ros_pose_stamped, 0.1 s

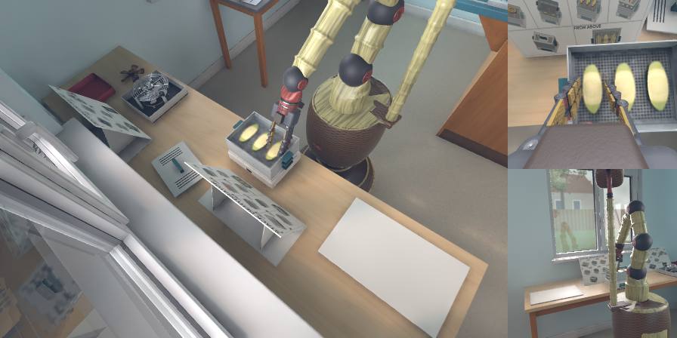R 472 7 894, 42 6 -91, 14 -99 0, 50. Base. Camera 851 485 1780, -25 -45 -86, -76 64 -11
pose: {position: {x: 0.4721, y: 0.0068, z: 0.8939}, orientation: {x: -0.974, y: -0.067, z: -0.216, w: 0.014}}
gripper: {position: 0.0495}
base: {forward: 0.0000, left: 0.0000, turn_left: 0.000}

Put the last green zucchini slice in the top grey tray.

pose: {position: {x: 0.4724, y: 0.0070, z: 0.8938}, orientation: {x: -0.974, y: -0.067, z: -0.216, w: 0.014}}
gripper: {position: 0.0582}
